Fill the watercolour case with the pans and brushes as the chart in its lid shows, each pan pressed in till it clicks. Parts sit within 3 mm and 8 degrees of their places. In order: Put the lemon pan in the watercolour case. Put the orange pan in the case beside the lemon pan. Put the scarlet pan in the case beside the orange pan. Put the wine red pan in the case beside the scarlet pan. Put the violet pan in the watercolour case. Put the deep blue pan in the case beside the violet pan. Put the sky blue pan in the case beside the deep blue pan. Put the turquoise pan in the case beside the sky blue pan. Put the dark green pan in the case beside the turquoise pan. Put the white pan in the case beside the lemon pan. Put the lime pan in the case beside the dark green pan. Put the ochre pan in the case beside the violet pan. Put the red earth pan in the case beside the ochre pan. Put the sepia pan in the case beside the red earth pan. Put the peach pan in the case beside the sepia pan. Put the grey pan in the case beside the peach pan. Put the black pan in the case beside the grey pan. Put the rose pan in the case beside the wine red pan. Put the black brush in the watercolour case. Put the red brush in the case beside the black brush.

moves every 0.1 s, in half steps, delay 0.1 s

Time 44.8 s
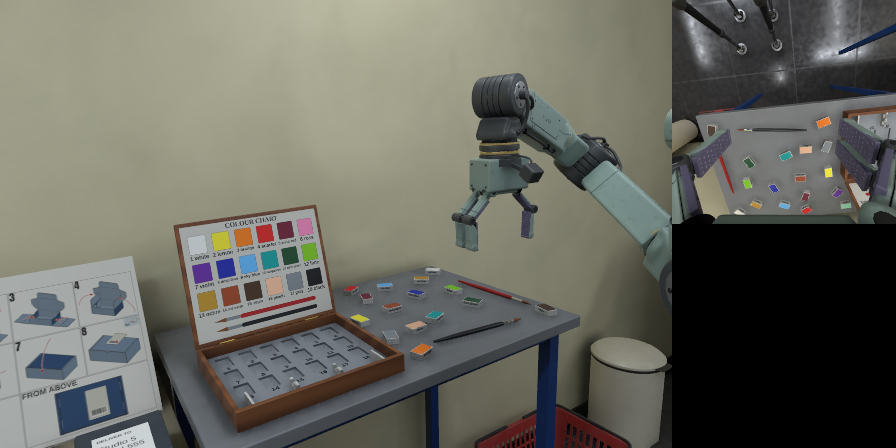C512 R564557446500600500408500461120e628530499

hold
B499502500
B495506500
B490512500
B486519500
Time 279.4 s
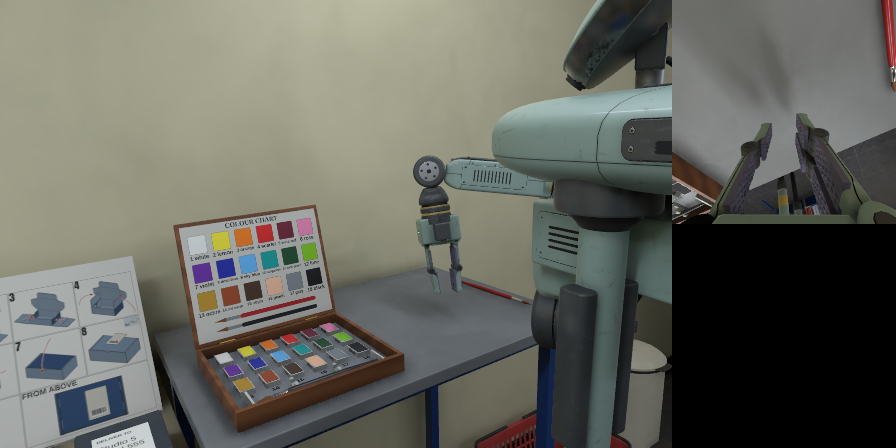C512 R556591495508599485599493509030e635546468

R583500576511462509500e545512462
R584500574511462509500e540508463
R584504574511462509500e537504463
R582508573512464508500e532514472
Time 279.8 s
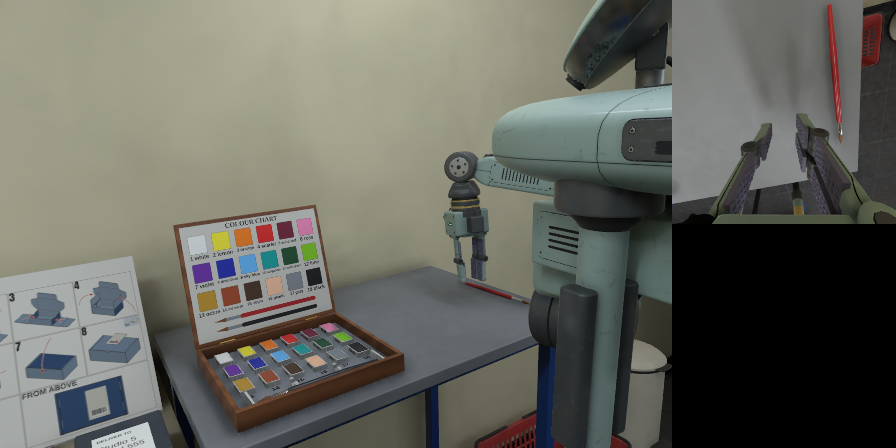C512 R574591511504600493594499535030e644547460

R566522559510470506500e526526482
R546534542507478504500
R522532521
R505522507
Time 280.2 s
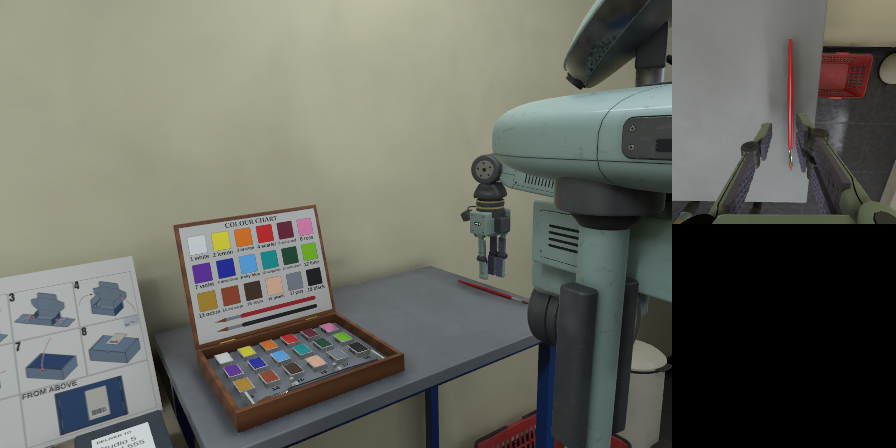C512 R587596522500600499585500552030e648553458

R499512502
R498506499
hold
R500502500
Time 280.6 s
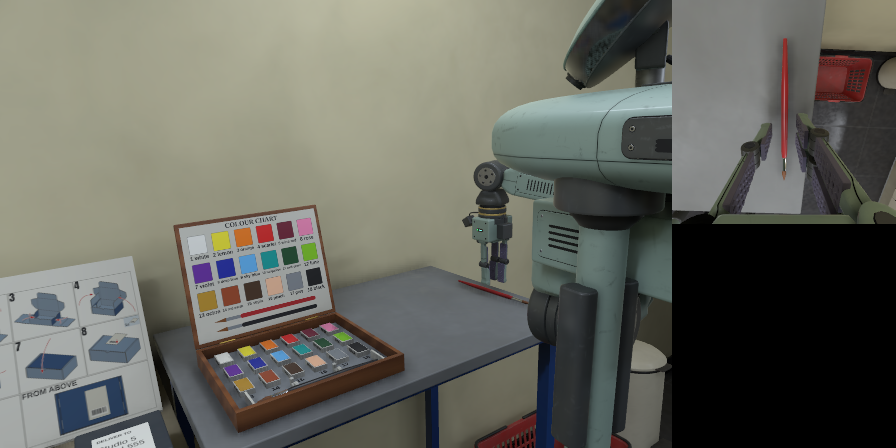C512 R587599522500600500585500552030e648554458

hold
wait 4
R500514500500500500494
R502528501
R500532503e504512498
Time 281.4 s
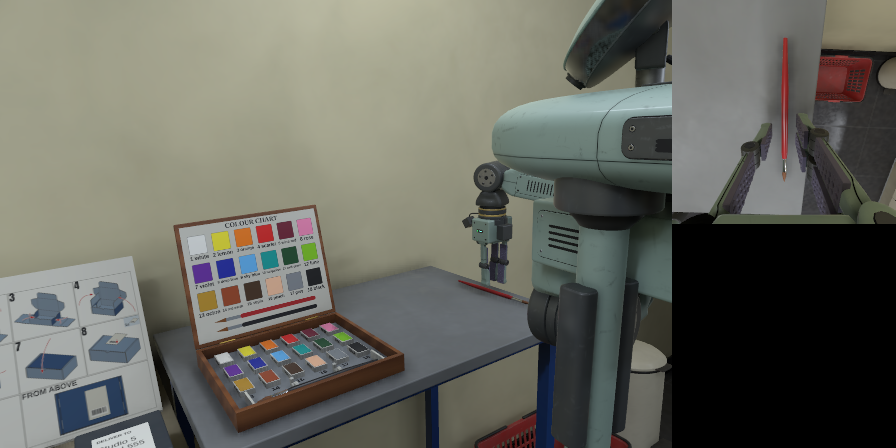C512 R587601522500600500585500552026e648556458

R500526500
R500514500
R500506500
hold
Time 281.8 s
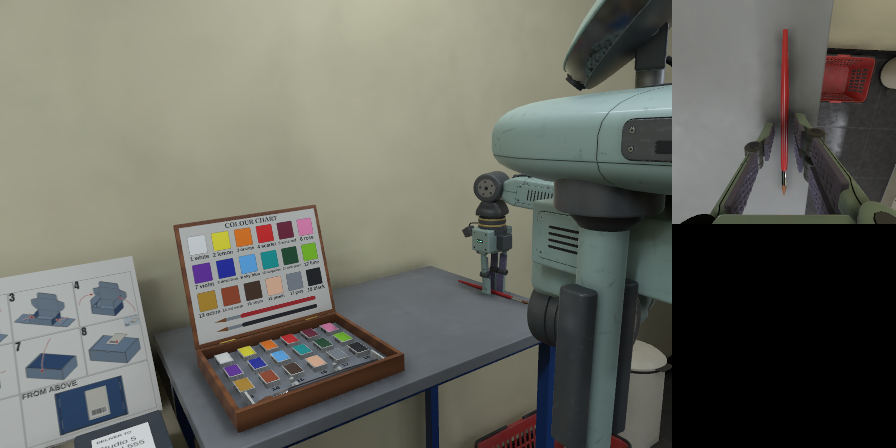C512 R587605523500600500585500552024e649557458

hold
R500500500500500500483
hold
hold
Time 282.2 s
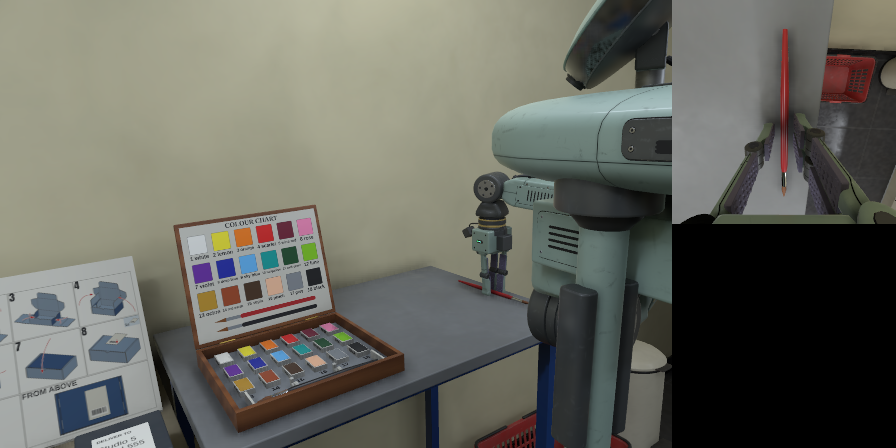C512 R587605523500600500585500552019e649557458

hold
hold
hold
hold
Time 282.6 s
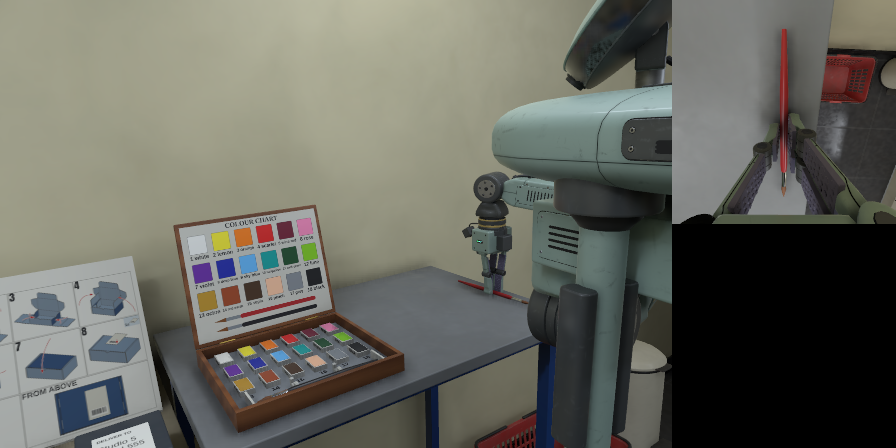C512 R587605523500600500585500552009e649557458

R500500500500500500496
R500498500
R500488500
R498474499
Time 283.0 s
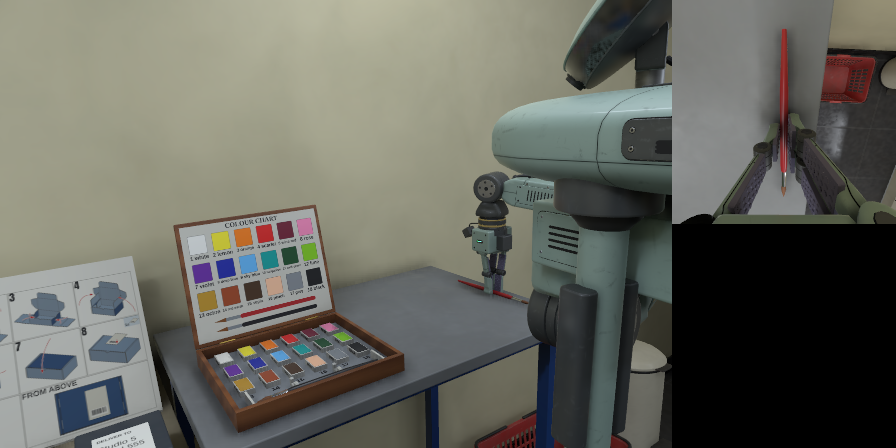C512 R587605523500600500585500552009e649557458

R492448494500504500500
R482428484498508499500e486456501
R460428463495518496500e478444505
R437446444491526495500e472448511
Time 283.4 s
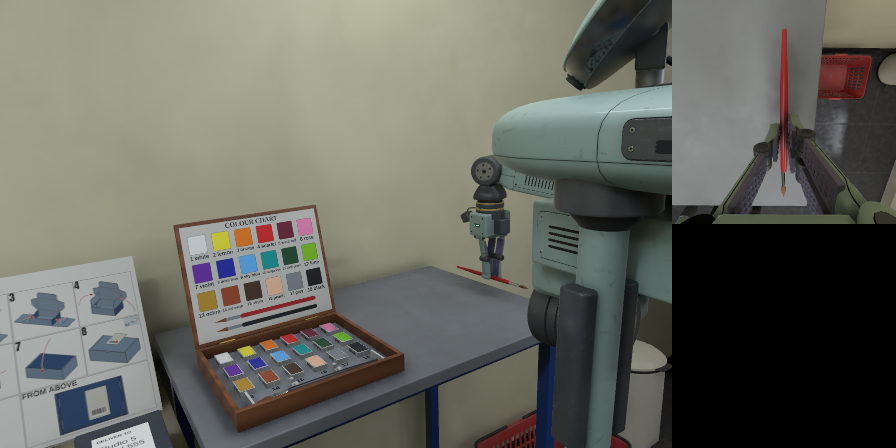C512 R583592519501600499589499546009e646549458

R422470431491532495500e470456514
R415488424491536492500e464458517
R416500423491538492500e463464518
R415502424491538492500e456462520
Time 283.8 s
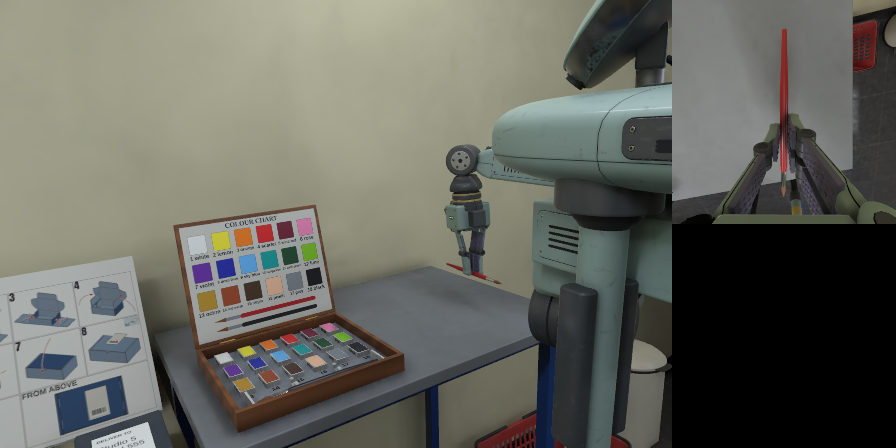C512 R563588501506599491598496519009e639540462

R413500423491538492500
R415500424491538492500e449488538
R413500423492538491500e444508550
R414502422492538488500e436508550
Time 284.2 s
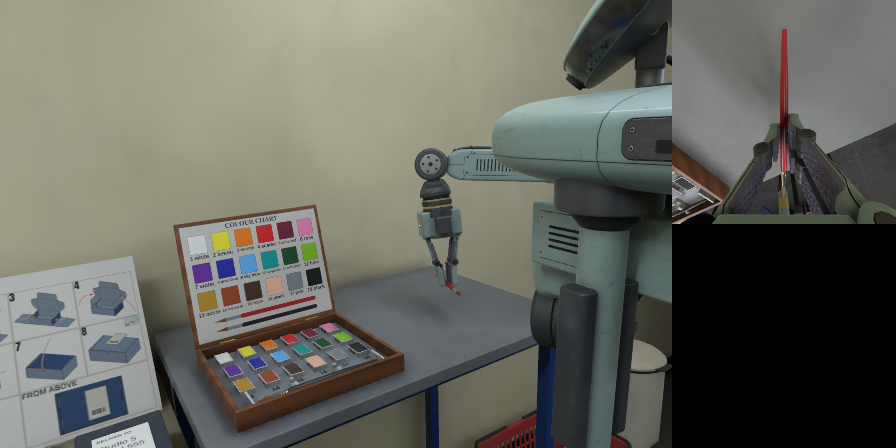C512 R547587487509598485599490495009e627536469

R416502423492536488500e428504547
R415500424493536489500e424506546
R415500424495536488500e418512546
R413500423493538486500e409518545
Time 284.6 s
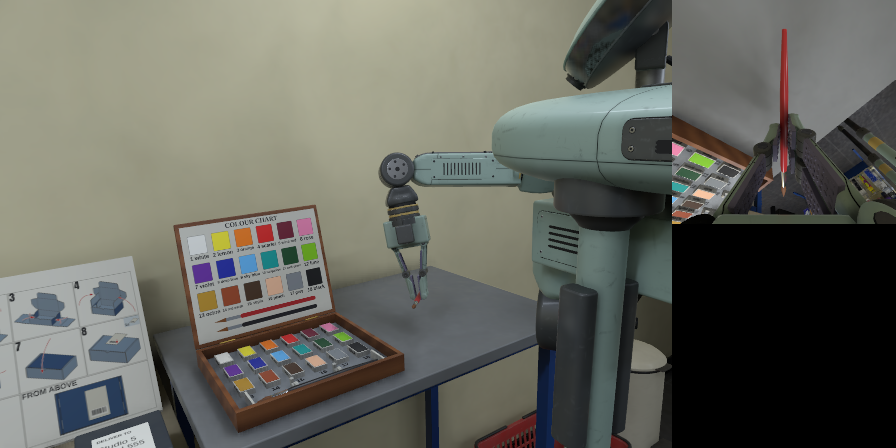C512 R527587468514596477592478467009e610537479

R415500424493536486500e406512536
R415500424496536486500e402510529
R415500424497536485500e398512524
R415500424497536485500e392522521
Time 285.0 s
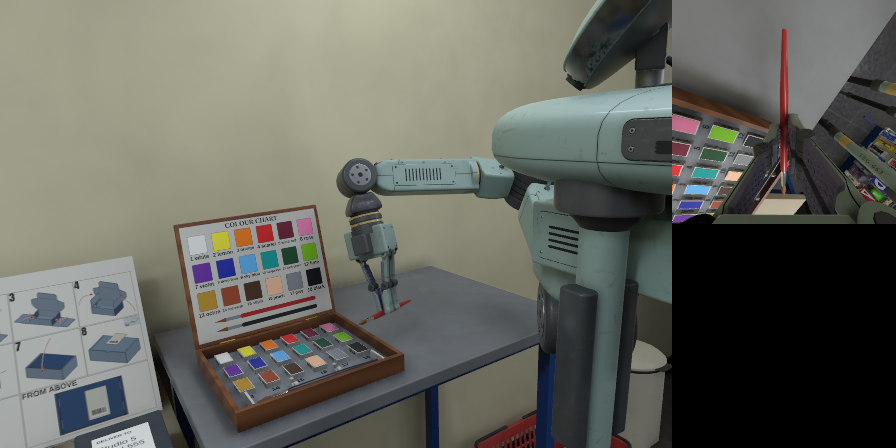C512 R511587454518594471579469448009e589539486

R413500423496536483500e393516511
R415500424496536483500e394518504
R413504423497536482500e393510493
R416510426499534483500e397516488
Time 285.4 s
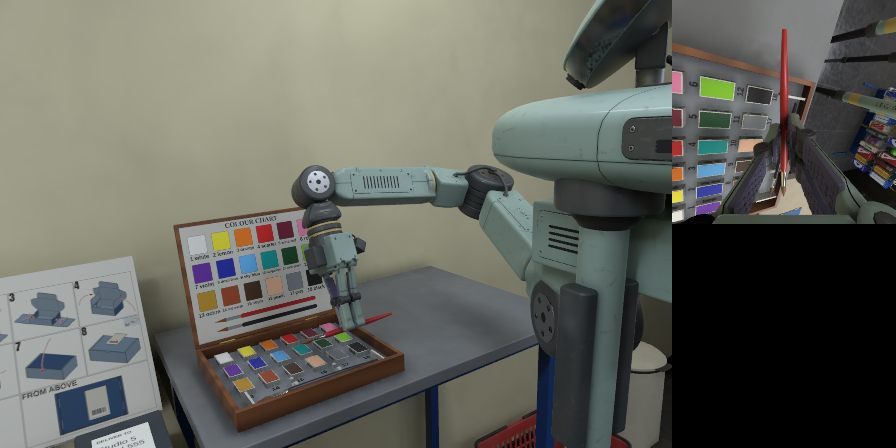C512 R493588438522590463558458431009e565542486

R433520440499528486500e416530491
R453530457498520490500
R474532478498510496500
R490524494500504500500
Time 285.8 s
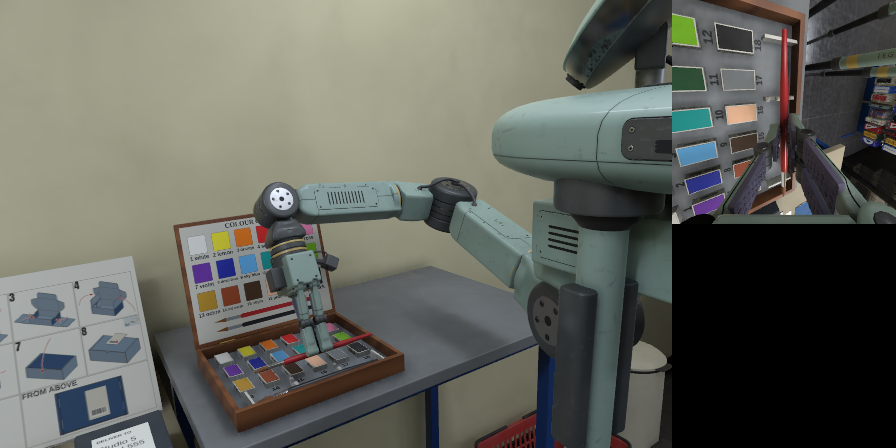C512 R482594427524588459544453423009e551547485

R499514502
R503510503
R502506501
hold
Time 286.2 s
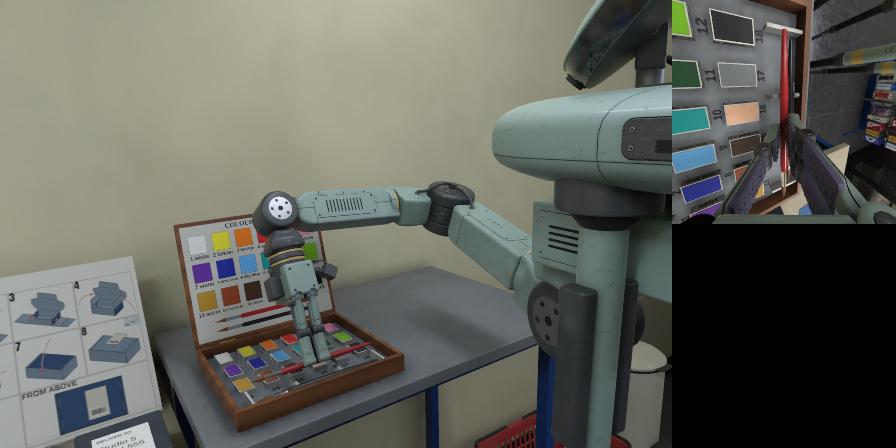C512 R482595428523588459544453423009e552549485

hold
hold
R502508501
R502518501
R502522501
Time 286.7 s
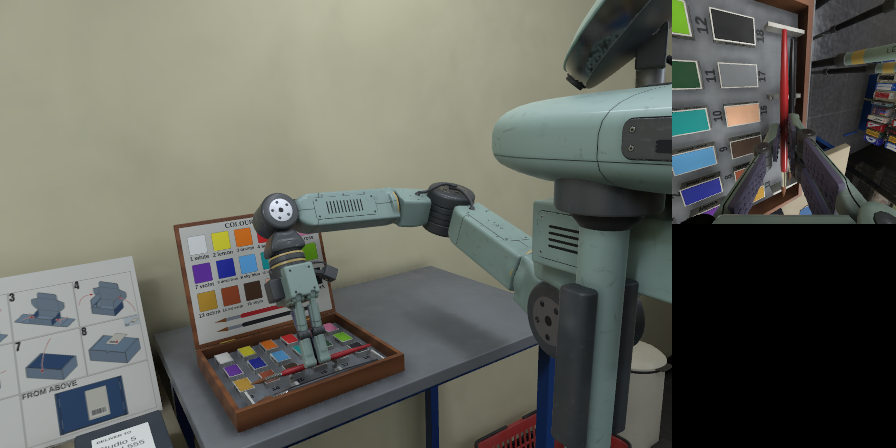C512 R482597428523588459544453423009e552550486

R502520501
R500516500
R500510500
R500506500
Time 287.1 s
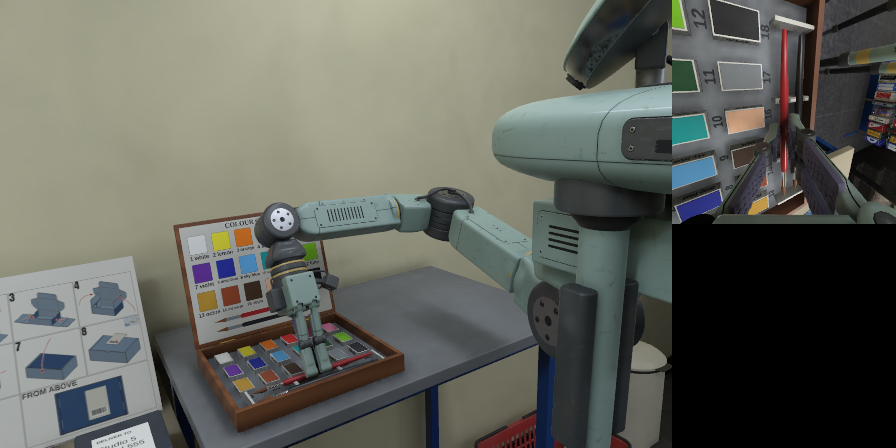C512 R482601428523588459544453423009e552552486

hold
hold
R500500500500500500510
R500500500500500500505
hold
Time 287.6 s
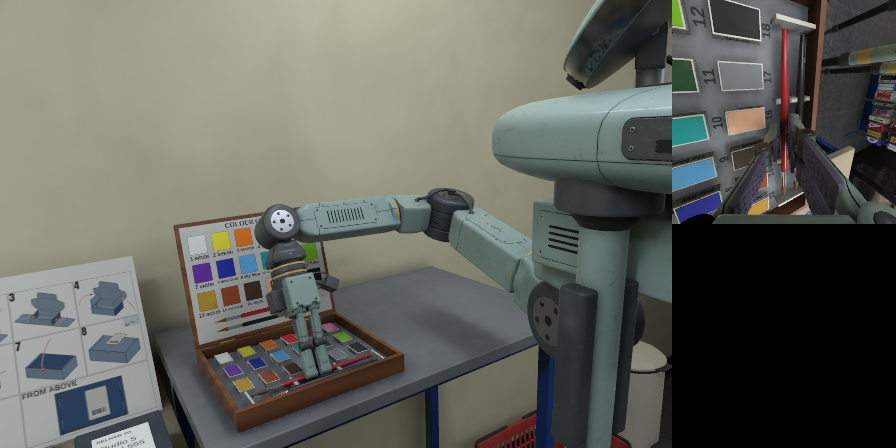C512 R482601428523588459544453423011e552552486

hold
R499500502
R497492503e500490497
R496484507e503486497
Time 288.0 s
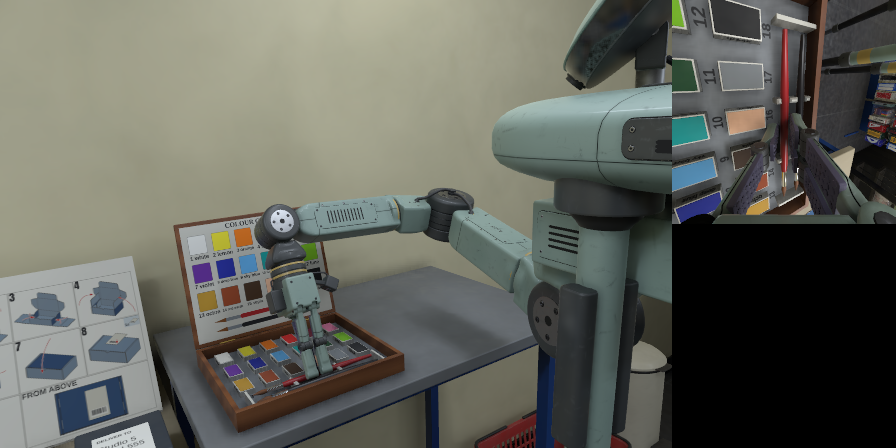C512 R482600428523588459544453423014e552551486

R494470513e497484495
R491464516e497486495
R492474512
hold
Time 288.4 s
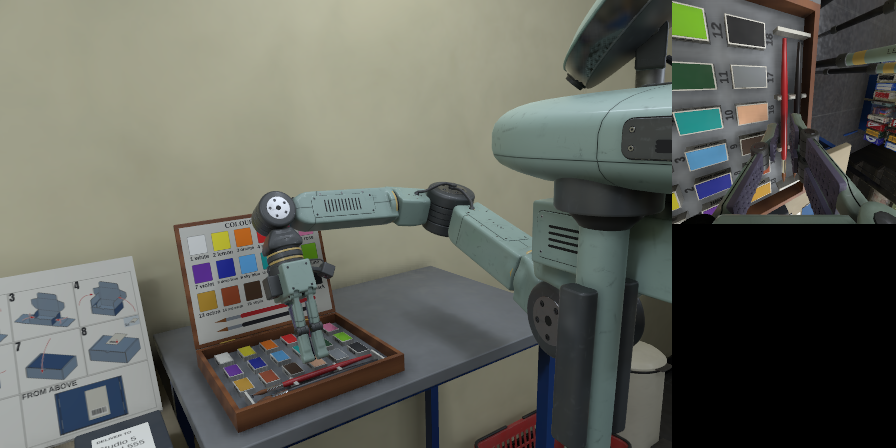C512 R480594431523588459544453423014e551548485

hold
hold
hold
R494478498509500505540
R490454494518500510540
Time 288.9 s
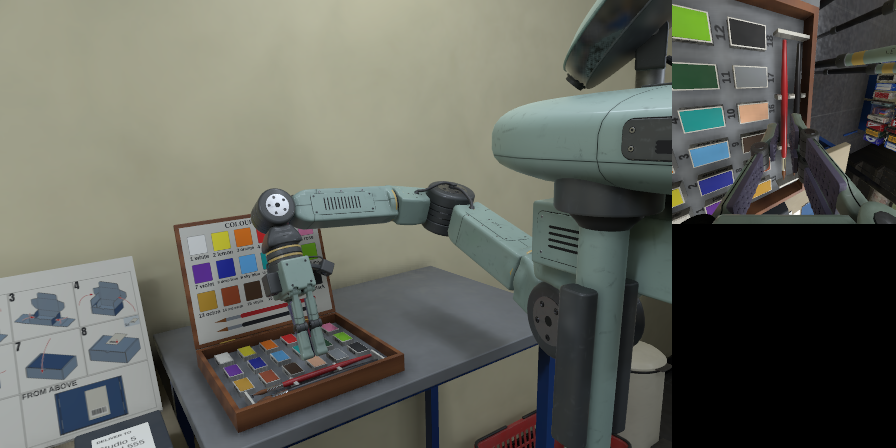C512 R480593431522589461544455422014e551547485

R489438485527500515540e494456482
R488436480533500517540e488458480
R488436477534500519540e481462476
R487436476534500519540e481460473
